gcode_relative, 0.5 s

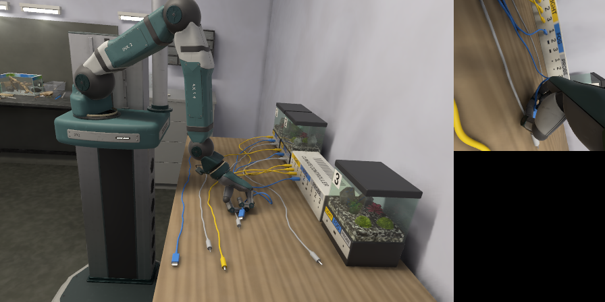R 220 466 -3, 46 12 -88, -25 97 0, 0, tips 18 39 103, 20 50 104, 6 44 70. Base. Camera 986 368 491, -93 5 -35, 2 100 8

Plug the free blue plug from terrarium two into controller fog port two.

M100 (thumb) -2.7 -12.4 13.3
M100 (index) -3.7 12.0 13.1
M100 (middle) 0.0 0.1 5.6
